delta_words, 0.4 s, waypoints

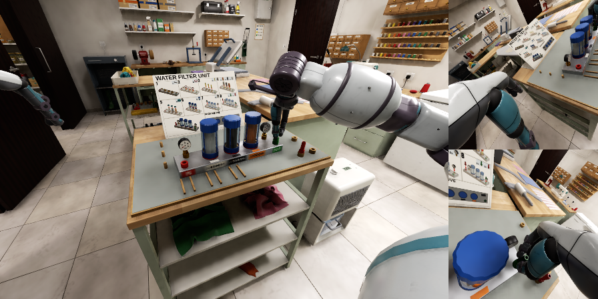R 206 293 607, 0 100 -3, 47 2 88, 7, tips 22 44 153, 34 71 155, 9 71 155. L -444 164 343, 1 100 1, -14 1 -99, 119, tips 21 14 152, 30 -130 154, 6 -130 154. Camera 389, 0 52 85, 100 0 0

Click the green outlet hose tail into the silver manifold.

R up 3 open 10t500496501i499507500m500506500
